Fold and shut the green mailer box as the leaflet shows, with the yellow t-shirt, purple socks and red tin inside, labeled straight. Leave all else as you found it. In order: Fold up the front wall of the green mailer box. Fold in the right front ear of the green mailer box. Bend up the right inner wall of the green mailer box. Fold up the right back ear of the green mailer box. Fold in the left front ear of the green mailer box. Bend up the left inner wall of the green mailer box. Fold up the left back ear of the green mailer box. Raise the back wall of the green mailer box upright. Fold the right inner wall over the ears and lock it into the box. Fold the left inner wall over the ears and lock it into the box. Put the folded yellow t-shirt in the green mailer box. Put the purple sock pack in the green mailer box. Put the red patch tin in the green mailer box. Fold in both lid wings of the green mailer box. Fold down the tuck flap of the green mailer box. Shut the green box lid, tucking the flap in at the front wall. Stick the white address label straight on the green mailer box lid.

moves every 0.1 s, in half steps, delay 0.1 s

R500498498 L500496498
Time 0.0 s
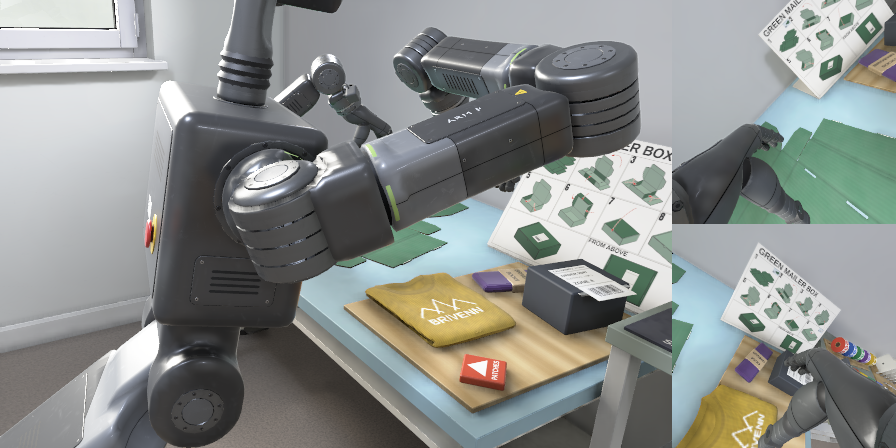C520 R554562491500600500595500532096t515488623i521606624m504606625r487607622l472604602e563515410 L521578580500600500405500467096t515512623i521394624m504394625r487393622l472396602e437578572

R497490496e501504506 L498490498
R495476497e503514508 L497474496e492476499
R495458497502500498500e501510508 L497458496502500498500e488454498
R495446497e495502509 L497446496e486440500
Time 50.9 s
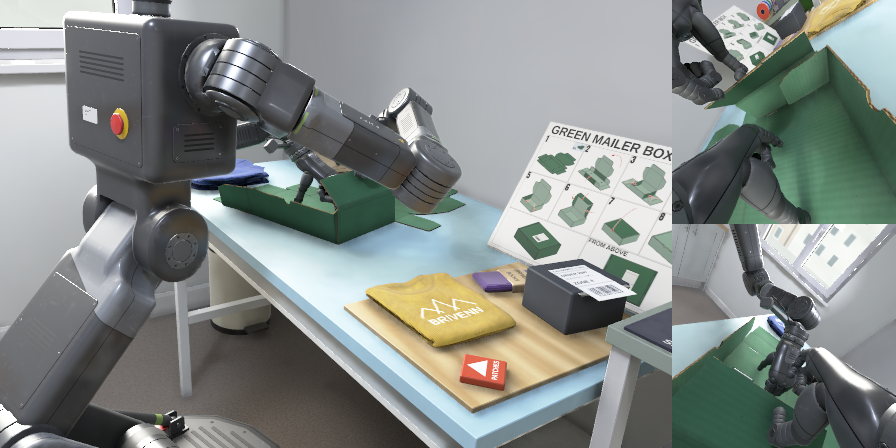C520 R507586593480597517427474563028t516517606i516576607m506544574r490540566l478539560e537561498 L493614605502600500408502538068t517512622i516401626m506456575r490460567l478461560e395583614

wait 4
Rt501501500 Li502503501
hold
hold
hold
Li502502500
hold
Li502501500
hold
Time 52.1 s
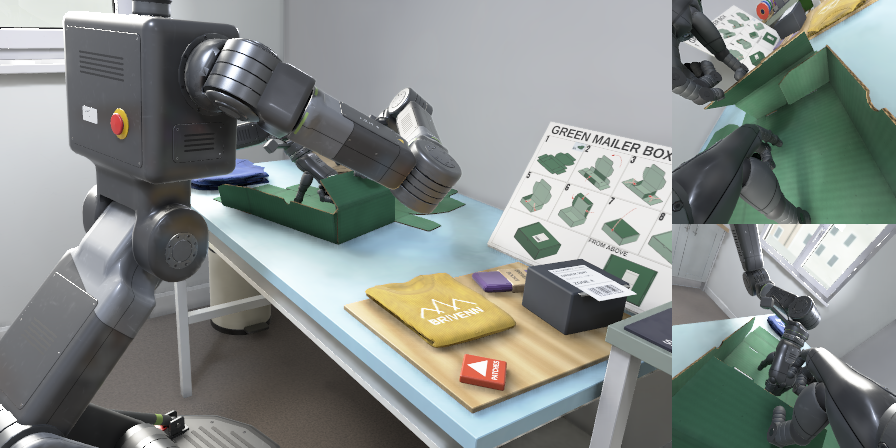C520 R507586593480597517427474563027t517518606i516576607m506544574r490540566l478539560e537561498 L493614605502600501408502539068t517512622i515400625m506456575r490460567l478461560e396582614

Li502503501
hold
Rt500499500 Li502504502
Li502505502
hold
R502502502
Li503503501
hold
Li502502500
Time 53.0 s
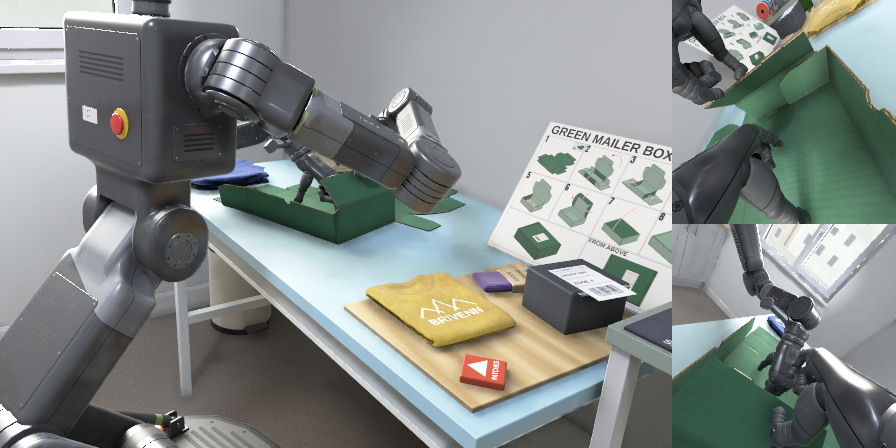C520 R507586593480597517427474563027t516517606i516576607m506544574r490540566l478539560e537561498 L493614605502600501408502539068t517512622i515401626m506456575r490460567l478461560e396582614

Li502501500
hold
hold
hold
Li502502501
Li502503501
hold
Rt499500500
R502502502 Li502504501
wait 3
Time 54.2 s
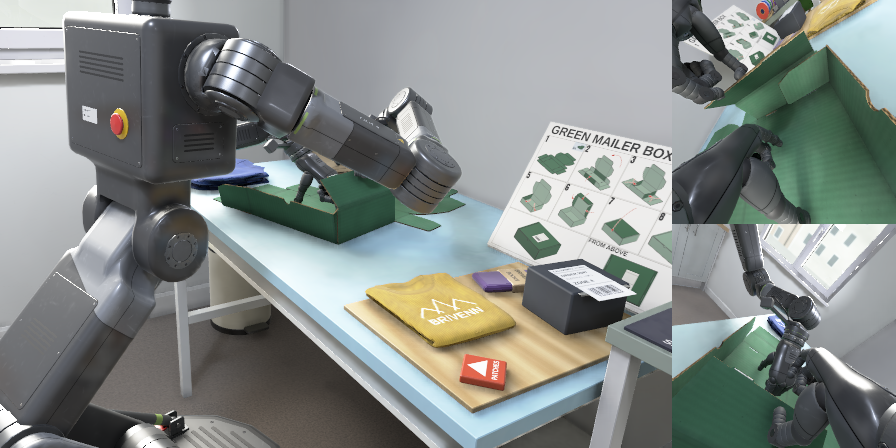C520 R507586593481597517427474563027t516517606i516576607m506544574r490540566l478539560e537561497 L493614605502600501408502539068t517512622i515401625m506456575r490460567l478461560e396582614

Li502505502
hold
Rt501500500
hold
Li503503501
Li503501500
Li503500500
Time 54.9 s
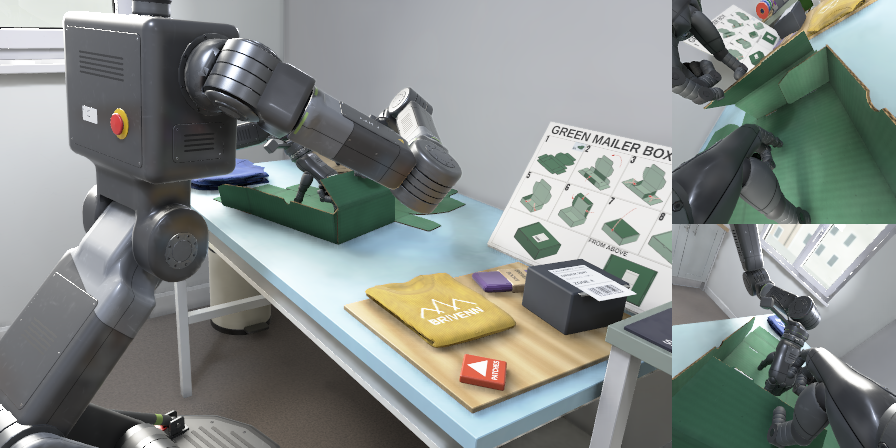C520 R508586593481597517427474563027t516517606i516576607m506544574r490540566l478539560e537561497 L493614605502600501408502539068t517512622i515401626m506456575r490460567l478461560e396582614

Li502499500
Li502499500
hold
hold
Li502499500
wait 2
Li502498499
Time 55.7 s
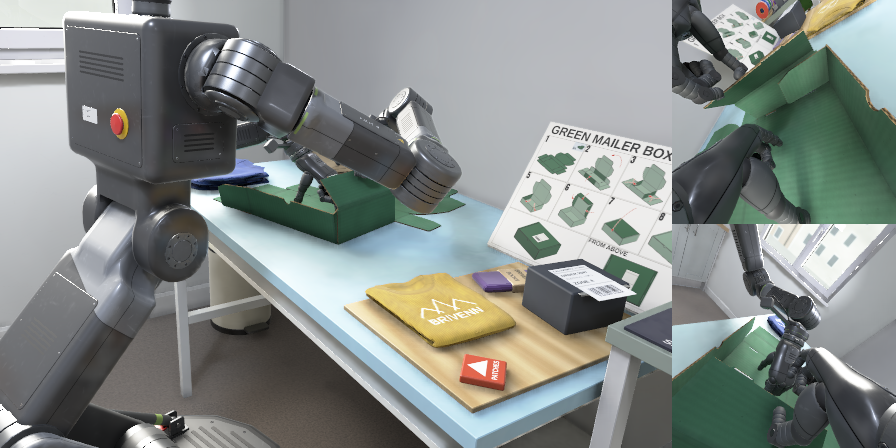C520 R507586593480597517427474563027t516517606i516576607m506544574r490540566l478539560e537561498 L493614605502600501408501539068t516511622i515400625m506456575r490460567l478461560e396582614

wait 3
Li502500500
Li502501501
Li502502501
Li502503501
R518498487 Li502504501
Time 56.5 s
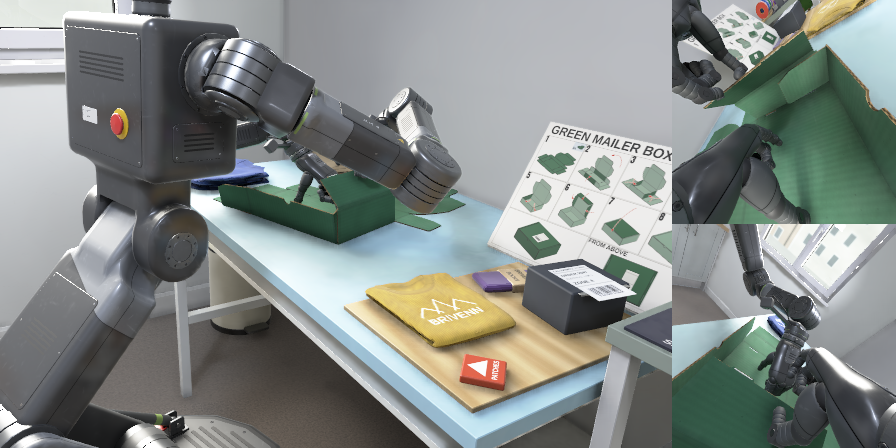C520 R507586593480597517427474563027t516517606i516576607m506544574r490540566l478539560e537561498 L493614605502600501408501539068t516511622i516399625m506456575r490460567l478461560e396582614

R548492458
R573494438 Li502505502
R580502432 Li502506502
R581518436 Li502507502
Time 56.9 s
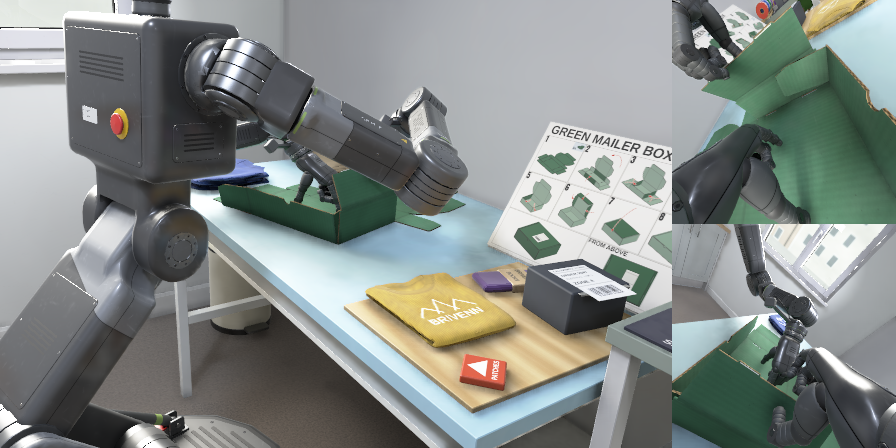C520 R518585584481597517427474563027t516517606i516576607m506544574r490540566l478539560e539559487 L493614605502600501408501539068t516512622i515400625m506456575r490460567l478461560e396582614

R580534441
R580546453e501496467
R580554469
R584550495495502497500 Li502507502
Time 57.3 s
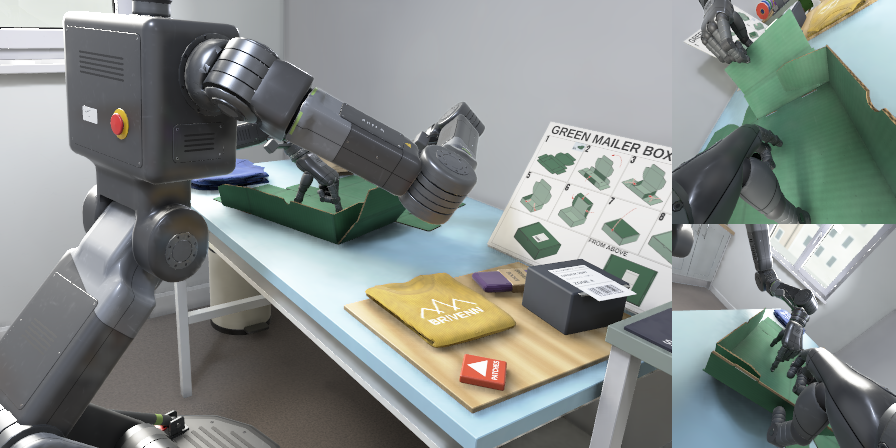C520 R535592572480597517427474563027t517517606i516576607m506544574r490540566l478539560e540559480 L493614605502600501408502539069t516512622i515400625m506456575r490460567l478461560e396582614

R585538525491506493500
R587518551488512490500
R583504566488514486500
R572510570488514486500 Li502506501
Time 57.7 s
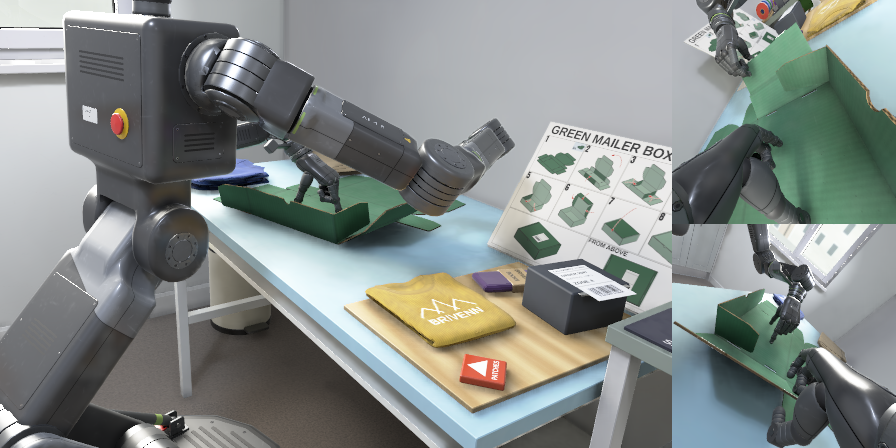C520 R550599575484598513429479567027t517517606i516576607m506544574r490540566l478539560e540558490 L493614605502600501408502539069t516512622i515401626m506456575r490460567l478461560e395582614

R552534569490512487500
R523562555492508491500 Li502505501
R492584538495504495500
R479578522 Li502506502
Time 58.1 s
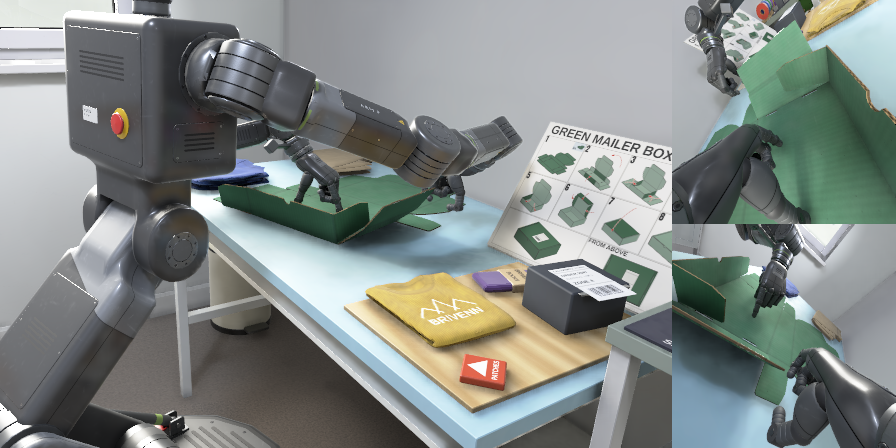C520 R561608589493600507433490574027t517517606i516576607m506544574r490540566l478539560e536555513 L493614605502600500408502539069t517512622i515400625m506456575r490460567l478461560e396582614

R485548510
R497520505 Li502507502
R499514504
R495512507 Li502506501
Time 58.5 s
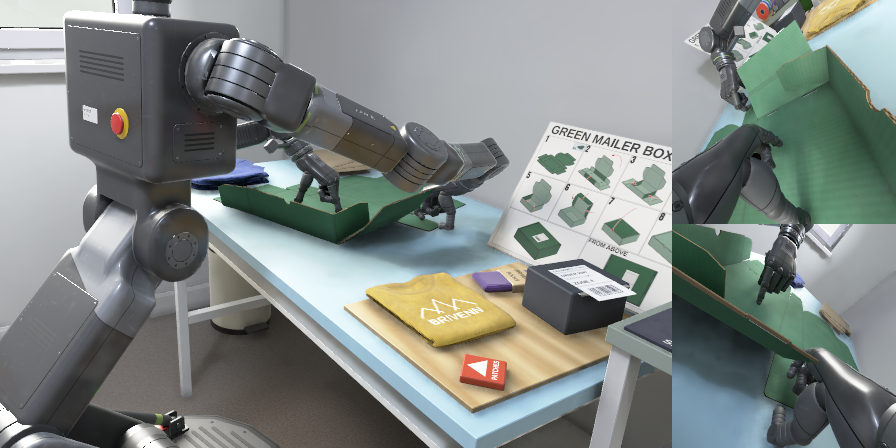C520 R558617591494600506434491574027t517517606i516576607m506544574r490540566l478539560e533557514 L493614605502600501408502539069t517512622i515401626m506456575r490460567l478461560e396582614

R489506510
R488502512 Li502505501
R486502514
R488496512t499500500e503496495 Li502506502
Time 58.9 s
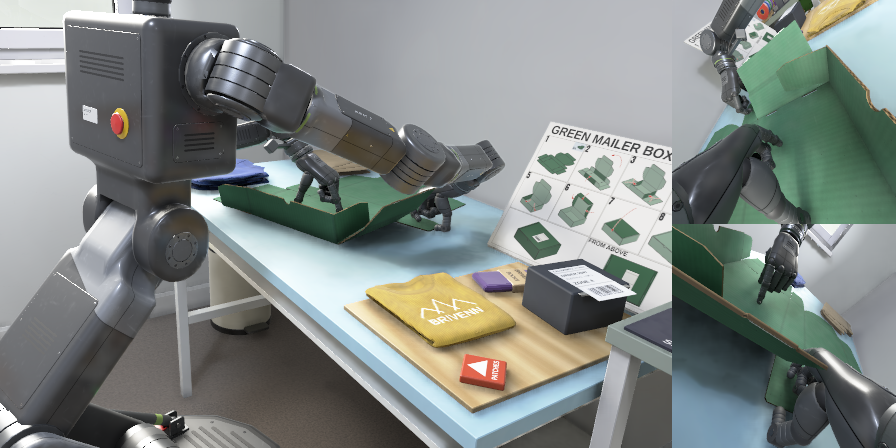C520 R556618593494600506434491574028t517517606i516576607m506544574r490540566l478539560e533558515 L493614605502600501408502539069t517512622i515400625m506456575r490460567l478461560e396582614

R491486509500500500500
R493472509t500502499 Li502507502
R492462511t500503499 Li502506501
R486456514
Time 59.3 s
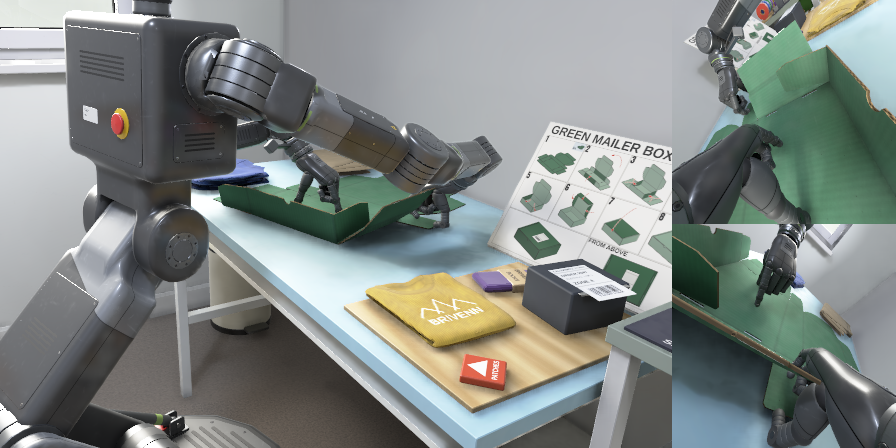C520 R555614593494600506434492575030t516515608i516576607m506544574r490540566l478539560e535557512 L493614605502600501408502539069t517513622i515401626m506456575r490460567l478461560e395582614

R479448520500496502500t500504498 Li502505501
R468444529500492502500
R457444537500488500500t501505497
R444452545500486500500t500505498 Li502506502
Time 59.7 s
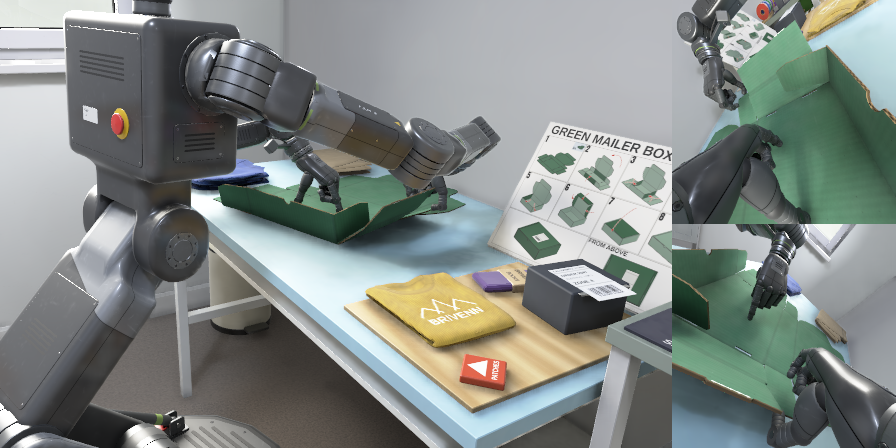C520 R552603596494600506431492572029t516516607i516576607m506544574r490540566l478539560e536553513 L493614605502600501408502539069t516513622i515401625m506456575r490460567l478461560e395582614

R436464553500486502500
R430482558501488504500 Li503507502
R433502559500490502500
R436520557 Li503506501
